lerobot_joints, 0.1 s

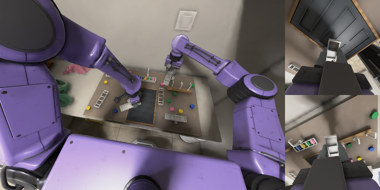R joints 93 21 86 67 -52 -108 94, 607 -106 141, 0 -1 -100, -24 -97 0, 35. L joints 152 -9 24 126 -3 -29 -17, 374 103 80, 1 1 -100, -85 -52 -1, 35. Torso joints 776. Base. Head 9 59. Camera 117 10 626, 51 8 -86, 15 -99 0
{"right_j1.pos": 93.2, "right_j2.pos": 21.1, "right_j3.pos": 86.2, "right_j4.pos": 66.8, "right_j5.pos": -52.2, "right_j6.pos": -107.8, "right_j7.pos": 93.9, "right_grip.pos": 37, "left_j1.pos": 151.8, "left_j2.pos": -8.9, "left_j3.pos": 23.7, "left_j4.pos": 125.8, "left_j5.pos": -2.8, "left_j6.pos": -29.1, "left_j7.pos": -17.1, "left_grip.pos": 37, "t1.pos": 775.9, "forward.pos": 0.0, "left.pos": 0.0, "turn_left.pos": 0.0, "pan.pos": 8.7, "tilt.pos": 59.0}

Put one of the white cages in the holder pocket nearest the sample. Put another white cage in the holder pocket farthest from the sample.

{"right_j1.pos": 90.3, "right_j2.pos": 18.7, "right_j3.pos": 90.3, "right_j4.pos": 72.4, "right_j5.pos": -54.4, "right_j6.pos": -109.7, "right_j7.pos": 76.5, "right_grip.pos": 33, "left_j1.pos": 151.9, "left_j2.pos": -11.2, "left_j3.pos": 33.1, "left_j4.pos": 127.1, "left_j5.pos": -8.7, "left_j6.pos": -28.0, "left_j7.pos": -24.0, "left_grip.pos": 33, "t1.pos": 779.2, "forward.pos": 0.0, "left.pos": 0.0, "turn_left.pos": 0.0, "pan.pos": 8.7, "tilt.pos": 58.9}
